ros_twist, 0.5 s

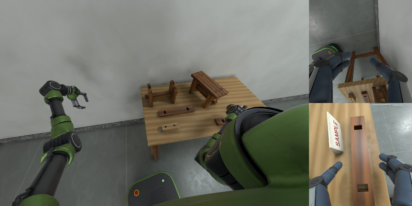R 318 -777 839, -13 -56 -82, -98 21 0, 86, tips 0 -52 146, 12 51 147, -12 51 146. L 766 289 939, -4 -15 -99, 88 -47 4, 44, tips 0 31 146, 12 -29 147, -12 -31 147. Base. Camera 106 -27 1578, 59 -22 -78, -35 -94 0

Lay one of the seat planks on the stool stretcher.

right_twist: {linear: {x: -0.008, y: -0.055, z: -0.081}, angular: {x: 0.00, y: 0.00, z: 0.00}}
right_gripper: {position: 0.074}
right_thumb: {thumb_x: 0.000, thumb_y: 0.014, thumb_z: 0.000}
right_index: {index_x: 0.000, index_y: -0.008, index_z: 0.000}
right_middle: {middle_x: 0.000, middle_y: -0.014, middle_z: 0.000}
left_twist: {linear: {x: 0.000, y: 0.000, z: 0.000}, angular: {x: 0.00, y: 0.00, z: 0.00}}
left_gripper: {position: 0.044}
left_thumb: {thumb_x: 0.000, thumb_y: 0.000, thumb_z: 0.000}
left_index: {index_x: 0.000, index_y: 0.000, index_z: 0.000}
left_middle: {middle_x: 0.000, middle_y: 0.000, middle_z: 0.000}
cmd_vel: {linear: {x: 0.000, y: 0.000}, angular: {z: 0.000}}
